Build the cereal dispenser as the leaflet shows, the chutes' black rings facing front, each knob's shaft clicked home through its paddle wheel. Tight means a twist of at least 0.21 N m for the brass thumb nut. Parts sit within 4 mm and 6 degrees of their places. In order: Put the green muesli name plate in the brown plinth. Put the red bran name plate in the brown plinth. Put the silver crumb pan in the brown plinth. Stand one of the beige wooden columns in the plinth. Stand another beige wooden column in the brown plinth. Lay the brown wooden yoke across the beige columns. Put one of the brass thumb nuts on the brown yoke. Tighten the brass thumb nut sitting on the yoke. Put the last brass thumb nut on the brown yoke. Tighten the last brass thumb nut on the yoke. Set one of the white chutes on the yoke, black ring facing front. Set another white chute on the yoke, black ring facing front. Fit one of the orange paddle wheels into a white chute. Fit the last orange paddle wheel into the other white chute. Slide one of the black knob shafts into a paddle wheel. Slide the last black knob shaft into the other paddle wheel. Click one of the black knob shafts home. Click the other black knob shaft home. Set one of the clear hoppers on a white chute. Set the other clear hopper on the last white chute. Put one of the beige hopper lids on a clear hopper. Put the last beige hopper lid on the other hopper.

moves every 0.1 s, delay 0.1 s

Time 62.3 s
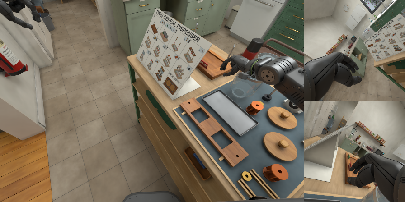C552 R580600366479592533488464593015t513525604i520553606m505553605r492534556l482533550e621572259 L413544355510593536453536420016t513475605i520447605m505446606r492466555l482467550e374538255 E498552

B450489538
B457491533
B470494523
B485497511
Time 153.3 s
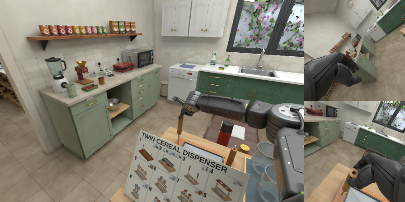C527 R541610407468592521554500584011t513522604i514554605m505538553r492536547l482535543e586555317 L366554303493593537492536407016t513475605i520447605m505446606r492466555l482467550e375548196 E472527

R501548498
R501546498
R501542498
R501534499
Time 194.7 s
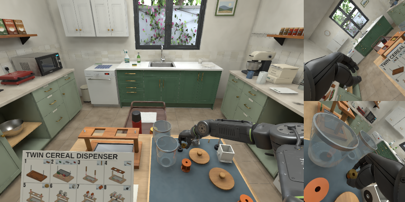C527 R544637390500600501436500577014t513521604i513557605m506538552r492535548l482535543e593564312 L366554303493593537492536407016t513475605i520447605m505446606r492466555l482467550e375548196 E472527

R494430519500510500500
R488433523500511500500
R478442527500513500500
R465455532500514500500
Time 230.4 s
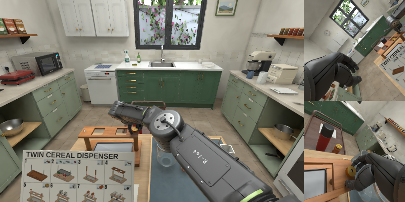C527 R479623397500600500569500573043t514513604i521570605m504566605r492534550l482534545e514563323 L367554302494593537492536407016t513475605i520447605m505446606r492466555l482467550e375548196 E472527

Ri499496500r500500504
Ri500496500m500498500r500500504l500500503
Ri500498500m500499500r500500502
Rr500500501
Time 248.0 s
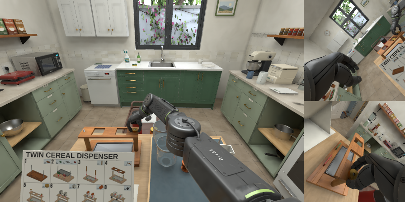C527 R478623398500600500402500520027t513519604i520558606m506559606r492534555l482533550e523570326 L366554302493593537492536407016t513475605i520447605m505446606r492466555l482467550e375548196 E472527

Rt500504500i500494500m499500500
Rt500508498i500495498m499495498
Rt502525491i498487495m499487494r500500498l501500498
Rt503532487i498483494m500483493
Rt503530487r500500497l501500498
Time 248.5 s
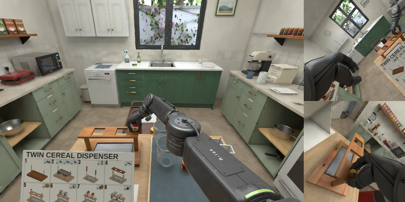C527 R478623398500600500402500520022t513522604i520556605m505558605r492534554l482533549e523570326 L367554302493593537492536407016t513475605i520447605m505446606r492466555l482467550e375548196 E472527

Rl501500498
Rr500500498
Rr500500498l500500498
Rr500500498l500500498
hold
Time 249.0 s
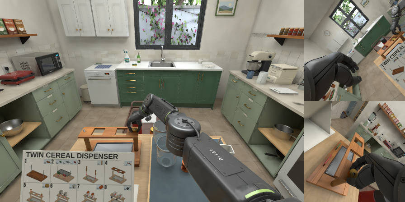C527 R478623398500600500402500520021t514523604i521555605m506558605r492533551l482533546e523570326 L367554302493593537492536407016t513475605i520447605m505446606r492466555l482467550e375548196 E472527

Rr500500498l500501498
R502498498e506500501
R502498499501506500500e530501507
R502498498500514500500r500501499l500501499
R503498498500520500500t503534484i496483493m498483492r500501499
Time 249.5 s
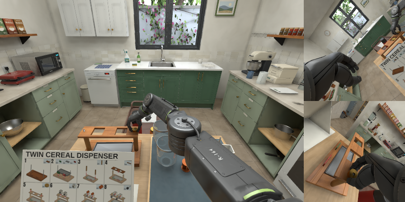C527 R478622399501600500403501523021t514522604i521555605m506557605r492533549l482534544e531569328 L366554302494593537492536407016t513475605i520447605m505446606r492466555l482467550e375548196 E472527

R503498498501524501500t504537481i496481492m498481491l500501499
R502498498501526501500t505540477i496478490m498479489r500501499
R502498498501527501500t505540478m499479490
R502498499500528501500m502479490
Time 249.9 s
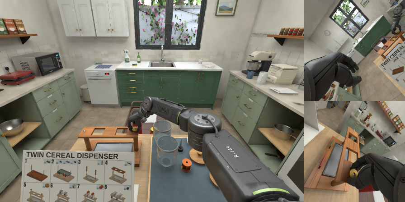C527 R478623398501600500412501547019t514523604i522555605m500555604r492535548l482535543e543567330 L366554303494593537492536407016t513475605i520447605m505446606r492466555l482467550e375548196 E472527

R502498499500528501500i494478490r499501499e508482501
R502498498500527501500
R501498497500527501500
R501498496500527500500
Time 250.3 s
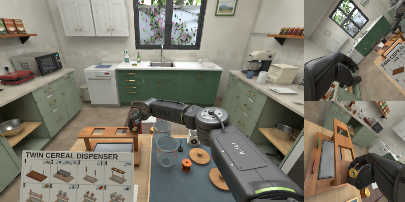C527 R478623398500600500430500571019t512523604i527552604m507557605r491536547l482535543e546562329 L367554302493593537492536407016t513475605i520447605m505446606r492466555l482467550e375548195 E472527

R501498497500527500500
R501498498500528500500
R502498498500528500500t512539478i489481490
R502498498500528500500
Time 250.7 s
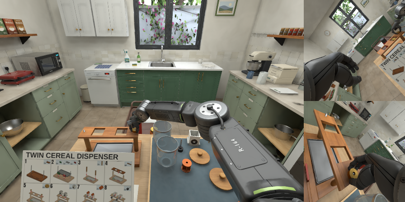C527 R478623398500600500454500589018t507524603i527550604m508559605r491536547l482535543e544558330 L367554302493593537492536407016t513475605i520447605m505446606r492466555l482467550e375548195 E472527

R502498498500528500500t514539477i490479489
R503498499500528500500e479494498
R503498498500528500500
R503498498500528500500t512539477
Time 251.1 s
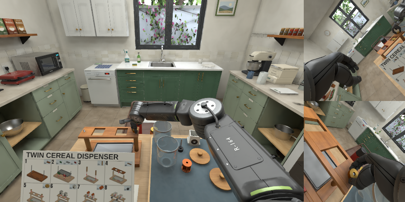C527 R478623398500600500482500598020t511523604i521555605m506558605r491536547l482535543e539556329 L367554302494593537492536407016t513475605i520447605m505446606r492466555l482467550e376548195 E472527

R503498498500528500500
R503498498500528500500
R502498498500528499500
R502498497500528499500
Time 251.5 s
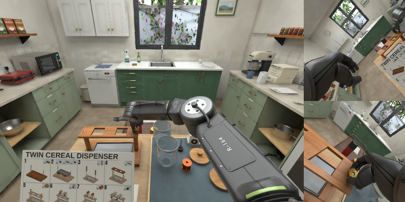C527 R478623398500600500513500599021t516523604i521556605m506557605r491536547l482535543e532556328 L367554302493593537492536407016t513475605i520447605m505446606r492466555l482467550e375548195 E472527

R501498497500528500500m498481491
R501499497500528500500
R502499497500528500500t506540477i497474489
R502498497500525500500
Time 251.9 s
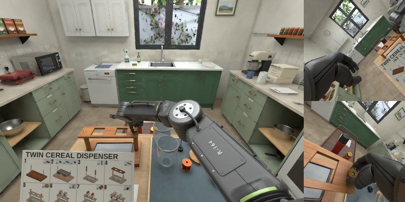C527 R478623398500600501541500591020t515523604i519557605m502556605r491536547l482535543e523559326 L367554302493593537492536407016t513475605i520447605m505446606r492466555l482467550e376548195 E472527

R503498497500520500500t507540477i497474488m502481490
R502499498500515500500i494473487m503482491
R502499498499512500500
R503498498500510500500i497473488
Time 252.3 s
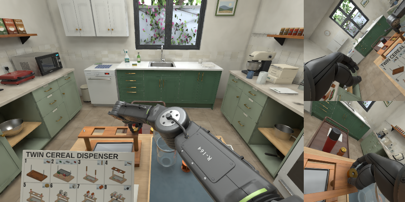C527 R478623398500600501560499580021t512522604i519557605m505555604r491536547l482535543e516563324 L367554302493593537492536407016t513475605i520447605m505446606r492466555l482467550e375548195 E472527

R500499498500509500500i498474489m498484493
R499499499500507500500
hold
hold
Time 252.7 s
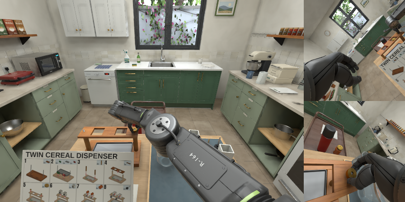C527 R478623399500600500567500574021t512522604i518557605m507555605r491536547l482535543e508567321 L366554303493593537492536407016t513475605i520447605m505446606r492466555l482467550e375548196 E472527

hold
hold
hold
R501499498500500500500
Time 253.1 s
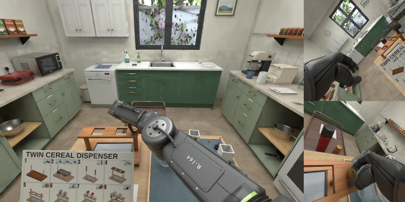C527 R478623399501600500568499573021t511522604i518557605m507555605r491536547l482535543e508567321 L366554303493593537492536407016t513475605i520447605m505446606r492466555l482467550e375548196 E472527

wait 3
Rt511541477m498483492
Rt507525491i499485495m498490496
Rt501502500i500499500m500499500
Rt500499500i500501500m501501500
Rt500499500i499502500m501502500
R502500498t501499500i499502500m501502500
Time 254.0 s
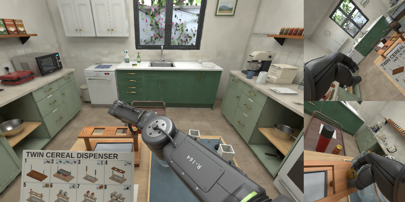C527 R478623399501600501568499573026t510519604i518559606m507557605r491536547l482535543e508567321 L366554303493593537492536407016t513475605i520447605m505446606r492466555l482467550e375548196 E472527

Rt501499500i500502500m500502500
Rt501492500i500507500m500507500r500499502l500499502
Rt502492500i501509500m499508500r500498505l500499503
Rt501495500i502508499m499505500r500500504l501498503
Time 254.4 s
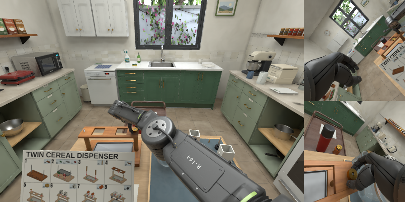C527 R478623399501600500568499573038t512513604i518565606m507564605r491534549l481534545e508567321 L367554303494593537492536407016t513475605i520447605m505446606r492466555l482467550e375548196 E472527

Rt501499500i502505499r500500502l501499504
Ri501500500r500500502
Rt500501500i500497500l500500503
Rr500500502
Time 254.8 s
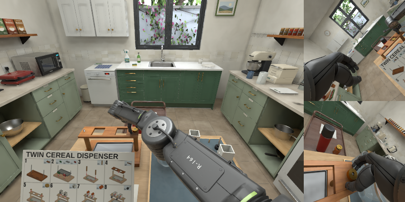C527 R478623399500600500568499573042t512512604i520568605m506566605r491534553l482533549e508567321 L367554302493593537492536407016t513475605i520447605m505446606r492466555l482467550e375548196 E472527

Rr500500502
Rt500501500
Rr500500501
Rt501502500r500500501
R502495497
R501486497500500501500
R501481497t500500501
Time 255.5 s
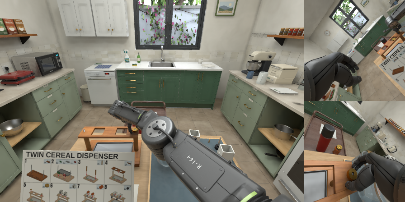C527 R478622399500600500568499573039t513514604i520566605m506566605r491534555l482533550e509566321 L367554302493593537492536407016t513475605i520447605m505446606r492466555l482467550e375548196 E472527

R502485497t500499500
R502491498500494500500
R502496499500481500500
R503498499499469500500
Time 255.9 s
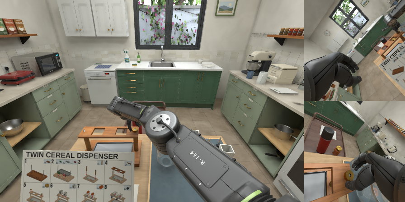C527 R477618399500600500566500575040t513513604i520566605m506566605r491534555l482533550e514562324 L367554302494593537492536407016t513475605i520447605m505446606r492466555l482467550e375548196 E472527

R503499498499458501500
R503499497499449501500e557482515
R502499497500443501500
R502499497500440501500
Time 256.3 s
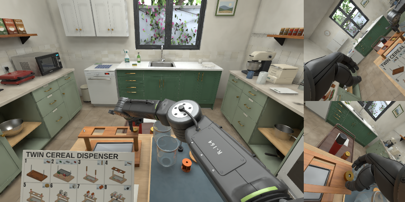C527 R477618399500600499525500597040t513513604i520566605m506566605r491534555l482533550e532555329 L367554302494593537492536407016t513475605i520447605m505446606r492466555l482467550e375548196 E472527

R501499497500438501500
R501498498500438501500
R502498500501438501500
R502498501501438501500
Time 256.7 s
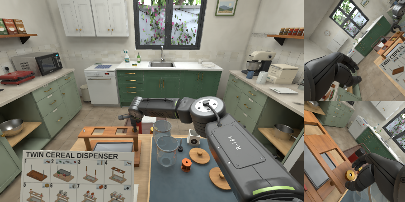C527 R477618398501600498459502591040t513513604i520566605m506566605r491534555l482533550e545558330 L366554303494593537492536407016t513475605i520447605m505446606r492466555l482467550e375548196 E472527

R503498502501439501500
R503498502501440502500
R501500500501450503500
R500502497501467503500
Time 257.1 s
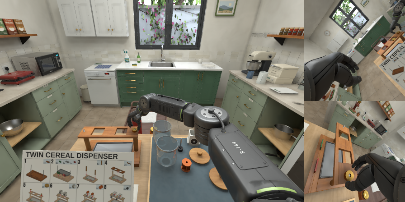C527 R478617399502600499412503548040t513513604i520566605m506566605r491534555l482533550e539566329 L366554303493593537492536407016t513475605i520447605m505446606r492466555l482467550e375548196 E472527

R500505496
R501507497500493501500
R502509497
R502511498500499500500
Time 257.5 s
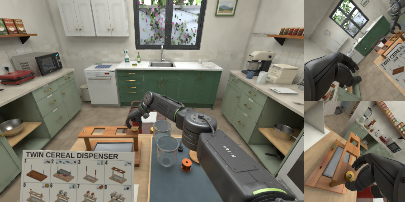C527 R477619398500600499404500528040t513513604i520566605m506566605r491534555l482533550e534569329 L367554302493593537492536407016t513475605i520447605m505446606r492466555l482467550e375548196 E472527

R502510498
hold
R502502498
hold
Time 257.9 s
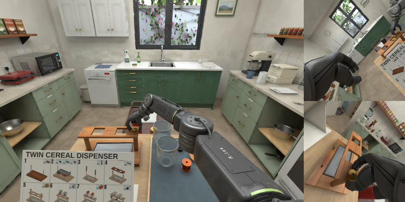C527 R477622398500600499404500527040t513513604i520566605m506566605r491534555l482533550e533570328 L366554302493593537492536407016t513475605i520447605m505446606r492466555l482467550e375548196 E472527

hold
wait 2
R501500498
hold
R500499497
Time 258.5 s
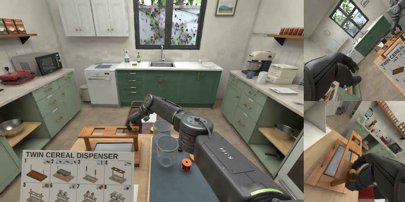C527 R477622399500600500404500527040t513513604i520566605m506566605r491534555l482533550e533570328 L366554302493593537492536407016t513475605i520447605m505446606r492466555l482467550e375548196 E472527

hold
hold
R502499498
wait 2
Rt500505500i500496500m500495500
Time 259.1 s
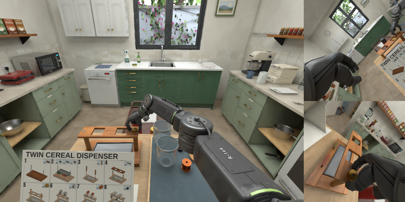C527 R477622398500600500404500527040t513513604i520566605m506566605r491534555l482533550e533570328 L366554302493593537492536407016t513475605i520447605m505446606r492466555l482467550e375548196 E472527

hold
Ri500495500m500495500
Rt500504500i500496500m500495500
Rt500504500i500496500m500495500
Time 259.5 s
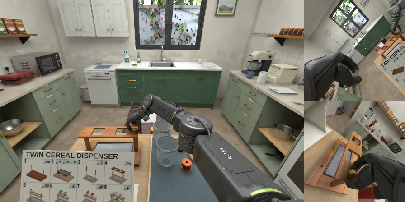C527 R477622398500600500404500527029t513518604i520561605m506559605r491534555l482533550e533570328 L366554302493593537492536407016t513475605i520447605m505446606r492466555l482467550e375548196 E472527

Ri500496500m500495500
Rt499499500i500496500m499500500
Ri500496501
Ri500496501
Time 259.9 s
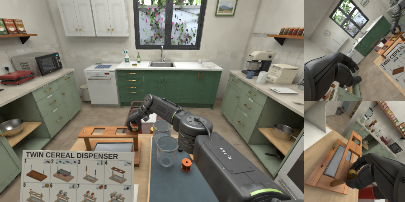C527 R477622398500600500404500527027t513517605i520556605m505558606r491534555l482533550e533570328 L366554302493593537492536407016t513475605i520447605m505446606r492466555l482467550e375548196 E472527

Rt500502500i500500499m500498500
Rt501516496i499494497m500492497r500500499l501500499
Rt502524493i499490496m500489495r500500498l501500498
Rt502526491i498488496m500488494
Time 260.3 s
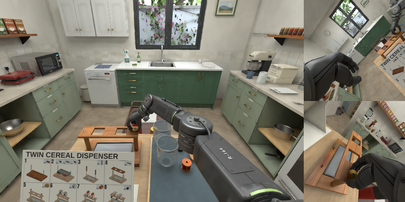C527 R477622398500600500404500527023t513520604i520555605m505556605r491534554l482533549e533570328 L366554302493593537492536407016t513475605i520447605m505446606r492466555l482467550e375548196 E472527

Rt502529489i498486496m500486494r500500498l501500498
Rt503531487i498485495m499484493r500500498l501500498
Rt503532487r500500498
Rt503532486r500500498l500500498
Rt503536483i497483493m500482492r500500498l500500498
Rt504539479i496481492m500480490r500500498
R501498498500505500500t504541478i496480491m499479489r500501498l500501498
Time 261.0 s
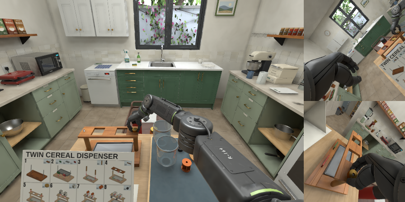C527 R477622398500600500404500527021t514521604i520554605m505556605r492534550l482533545e533570328 L366554303493593537492536407016t513475605i520447605m505446606r492466555l482467550e375548196 E472527

R501498498500512500500r500501498e518495503
R502499498500519500500
R503499498500524500500t505542477i499480492m495479490r500501499l500501499
R503499498500526501500
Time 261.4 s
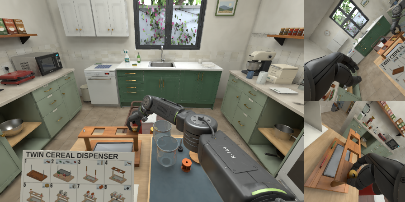C527 R477622398501600499408501540021t510521604i518554604m509556605r492535548l482534543e540568329 L366554303494593537492536407016t513475605i520447605m505446606r492466555l482467550e375548196 E472527

R502499499501526501500
R502499499501526501500t510541477i495483493m494477488r500501499
R502498499500526501500
R503499500500527500500t515540477i496484493m494475487e499484501
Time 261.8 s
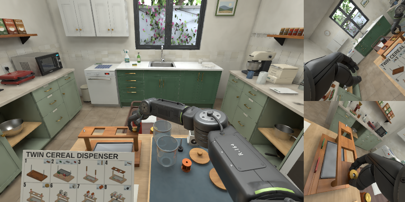C527 R477623398500600500423500564020t505522603i520552604m510557605r492536547l482535543e545564330 L366554303494593537492536407016t513475605i520447605m505446606r492466555l482467550e375548196 E472527

R504498501500527500500
R504498501500528500500t520540477
R504498501500528500500
R504498500501525500500
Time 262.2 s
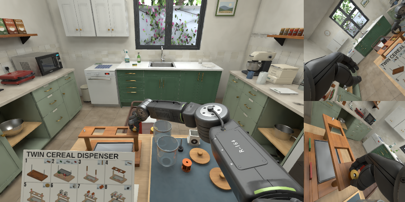C527 R477623398500600499445501583018t503523603i522550604m506558605r492536547l482535543e545559330 L367554303494593537492536407016t513475605i520447605m505446606r492466555l482467550e376548196 E472527

R504498500501520500500t521540477m498474486
R502499498500497500500
hold
Rt516539477m498472485
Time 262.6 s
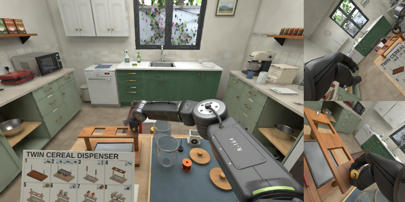C527 R477622398499600500455500589013t518529602i521549604m506559606r492536547l482535543e545559330 L367554302494593537492536407016t513475605i520447605m505446606r492466555l482467550e376548196 E472527

R505499499t496521487i496483493m498474488
Rt495516491i495480492
R503497495500500500500i497478490
Rt498515491i496476489m498480490
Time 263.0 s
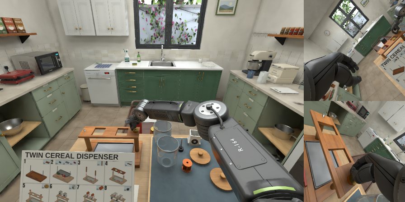C528 R477623397499600499451500587000t521549594i521551605m506548604r492536547l482535543e545559329 L367554302494593537492536407016t513475605i520447605m505446606r492466555l482467550e376548194 E472527

Rt497515489i495475488m498480489
Rt498515488i496475489m498481489
Ri495474488m498482488
Rt497511491i496478491m499487491r500500501l500500501
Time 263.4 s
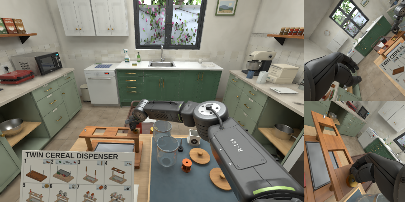C527 R476623398499600499451500587000t520550595i520551606m505543603r492536547l482535543e544559329 L367554302494593537492536407016t513475605i520447605m505446606r492466555l482467550e376548195 E472527

Rt495493501i499493498m500501498
Rt493471507i500510501m500518502r500499504l500499504
Rt493464507i500517501m500521502r500498504l501498506
Rt495466507i500517502m500520503
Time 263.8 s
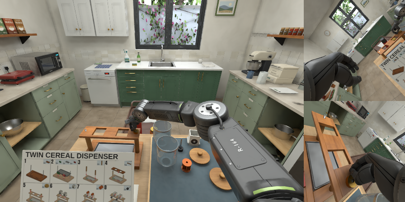C527 R476622398499600499451500587000t517541596i520555606m505552604r492535550l482534545e544559330 L367554302493593537492536407016t513475605i520447605m505446606r492466555l482467550e375548195 E472527

Rt495464507i499508500m500510501l500499503
Rt495463505i499502499r500500502
R505502496500500500500t495461504i500500499l500500501
Rt495461503
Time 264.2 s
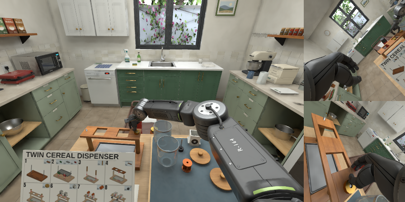C527 R476621398499600500451500587024t515529600i520566607m505566605r492534553l482532549e545559329 L367554302494593537492536407016t513475605i520447605m505446606r492466555l482467550e376548195 E472527

R506504495t495461501r500500502
Rt495461500i500499499
Rt495461498
Rt496462497
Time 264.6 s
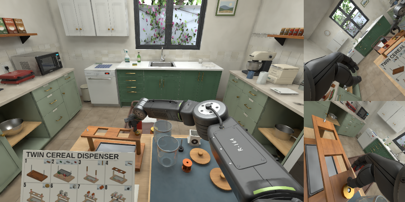C527 R476621398498600500451499587031t514522604i520566606m505566605r492534555l482533550e545559329 L367554302494593537492536407016t513475605i520447605m505446606r492466555l482467550e376548195 E472527

hold
Rt497467497
Rt497472497
Rt497475497
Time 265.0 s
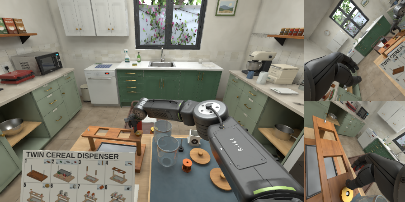C527 R476621398498600500451500587036t514517605i520566605m505566605r492534555l482533550e545559329 L367554302494593537492536407016t513475605i520447605m505446606r492466555l482467550e376548195 E472527

Rt496479497
Rt496483498
Rt496485498
Rt496488498
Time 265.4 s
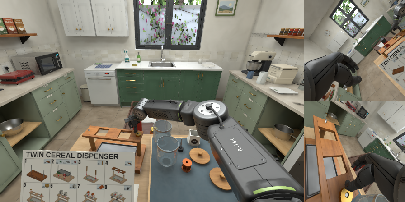C527 R476621398498600499451500587039t515514603i520566605m505566605r492534555l482533550e544559330 L367554302494593537492536407016t513475605i520447605m505446606r492466555l482467550e376548195 E472527

hold
Rt495488499
hold
Rt495489500
Rt494490500
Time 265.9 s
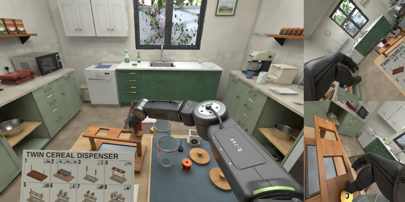C527 R476621398499600499452500587041t514512601i520566605m505566605r492534555l482533550e544559330 L367554302494593537492536407016t513475605i520447605m505446606r492466555l482467550e376548196 E472527

hold
hold
Rt494491500
hold
Rt494492500
Rt494493500
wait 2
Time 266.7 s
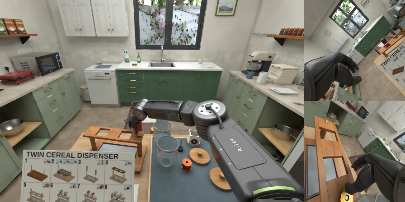C527 R476622398499600499452500588043t513510602i520566605m505566605r492534555l482533550e544559330 L367554303494593537492536407016t513475605i520447605m505446606r492466555l482467550e376548196 E472527

Rt495495500
hold
Rt495496500
Rt495497500
Rt495498500
hold
R503503500t496499500
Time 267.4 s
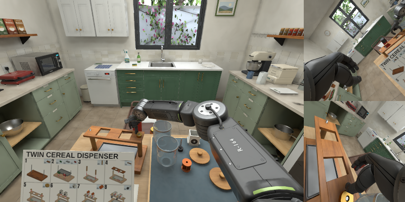C527 R476622398499600499452500588043t511511603i520566605m505566605r492534555l482533550e544559330 L367554303494593537492536407016t513475605i520447605m505446606r492466555l482467550e375548196 E472527

R503502502t497499500
R502498503t497500500
R502487502t498501500
R501480501t501502501
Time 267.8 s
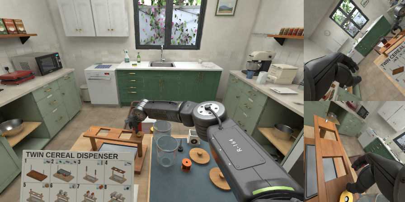C527 R476621399499600499451500587042t509511603i520566605m505566605r492534555l482533550e543559330 L366554302493593537492536407016t513475605i520447605m505446606r492466555l482467550e375548196 E472527

R501482499t503502501
R501490499500500499500t503501501
hold
R501498499t501500501
